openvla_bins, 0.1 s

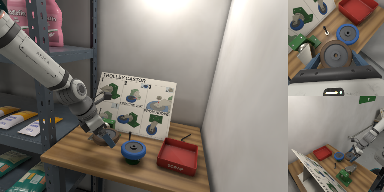R -144 155 649, 35 75 56, 54 32 -77, 98. Base. Camera 469, 10 -94 -32

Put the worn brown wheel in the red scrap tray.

145 130 131 128 130 128 205 128 128 128
